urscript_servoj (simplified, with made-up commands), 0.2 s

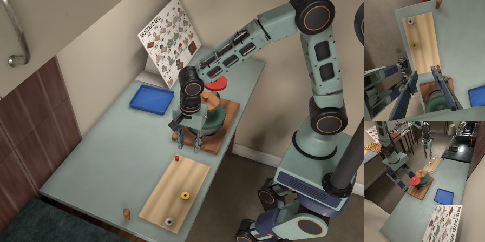R joints -21 18 16 112 -7 51 -60, 387 242 187, 1 -1 -100, 98 18 1, 44. Torso joints 373. Base. Camera 12 888 1070, 37 -59 -72, -85 -53 0
servoj([-0.3667, 0.3066, 0.2762, 1.9587, -0.1241, 0.8880, -1.0417])
rq_move(174)
set_torso([0.373])
set_base([0.000, 0.000, 0.0000])

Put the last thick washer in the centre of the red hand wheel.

servoj([-0.4520, 0.3836, 0.2960, 1.9197, -0.1441, 0.8452, -0.9284])
set_base([0.000, 0.000, 0.0001])
